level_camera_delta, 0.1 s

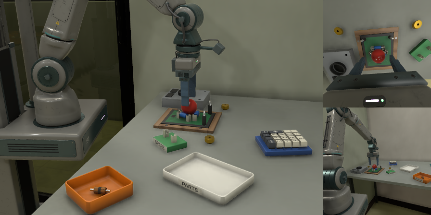R 70 323 996, 1 100 1, -30 1 -95, 73. Camera 396, -1 33 94, 100 3 0

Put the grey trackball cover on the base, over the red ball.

R499471525500500500500
